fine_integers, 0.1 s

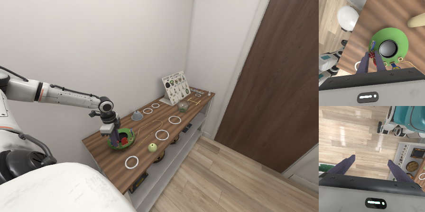R 295 -304 376, 0 0 -100, 0 100 0, 128. L 295 516 81, 0 0 -100, 76 65 0, 22. Base. Head 40 32. Camera 139 58 590, 65 55 -53, 64 -77 0
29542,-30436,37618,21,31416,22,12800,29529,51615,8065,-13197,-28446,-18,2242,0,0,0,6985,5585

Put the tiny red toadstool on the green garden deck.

29545,-30428,37621,20,31417,20,12800,29464,51690,7165,-13207,-28443,-40,74,0,0,0,6968,5595
